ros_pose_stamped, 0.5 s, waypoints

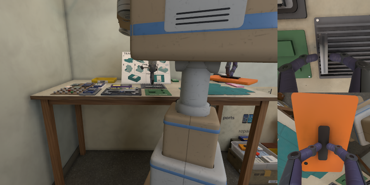R 333 -165 939, 0 0 -100, -87 50 0, 10, tips 0 -13 144, 0 14 145. L 426 299 827, 0 0 -100, 92 40 0, 24, tips 0 20 130, 0 -20 130. Base. Camera -552 -9 1029, 89 38 -25, 39 -92 1
right_pose: {position: {x: 0.3328, y: -0.1653, z: 0.9387}, orientation: {x: -0.500, y: 0.866, z: -0.001, w: 0.001}}
right_gripper: {position: 0.0099}
right_thumb: {thumb_x: 0.0000, thumb_y: -0.0127, thumb_z: 0.1436}
right_index: {index_x: 0.0000, index_y: 0.0138, index_z: 0.1449}
left_pose: {position: {x: 0.4264, y: 0.2990, z: 0.8266}, orientation: {x: 0.550, y: 0.835, z: 0.001, w: 0.000}}
left_gripper: {position: 0.0236}
left_thumb: {thumb_x: 0.0000, thumb_y: 0.0203, thumb_z: 0.1297}
left_index: {index_x: 0.0000, index_y: -0.0198, index_z: 0.1302}
base: {forward: 0.0000, left: 0.0000, turn_left: 0.000}

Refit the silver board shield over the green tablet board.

right_pose: {position: {x: 0.3328, y: -0.1653, z: 0.9390}, orientation: {x: -0.500, y: 0.866, z: -0.001, w: 0.002}}
right_gripper: {position: 0.0000}
right_thumb: {thumb_x: 0.0000, thumb_y: 0.0229, thumb_z: 0.1188}
right_index: {index_x: 0.0000, index_y: -0.0348, index_z: 0.1032}
left_pose: {position: {x: 0.4267, y: 0.2990, z: 0.8108}, orientation: {x: 0.553, y: 0.833, z: 0.000, w: 0.000}}
left_gripper: {position: 0.0237}
left_thumb: {thumb_x: 0.0000, thumb_y: 0.0205, thumb_z: 0.1298}
left_index: {index_x: 0.0000, index_y: -0.0200, index_z: 0.1301}
base: {forward: 0.0001, left: -0.0001, turn_left: 0.000}
